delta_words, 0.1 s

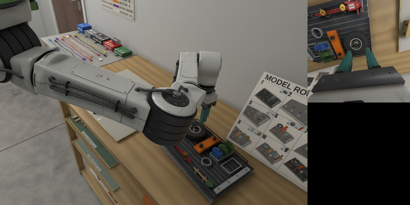R 191 540 636, 0 100 0, -54 0 84, 41. Base. Camera 649, 2 60 80, 100 -3 0

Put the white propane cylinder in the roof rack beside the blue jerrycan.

R left 51 down 1 away 51 tipaway 0 B500500500
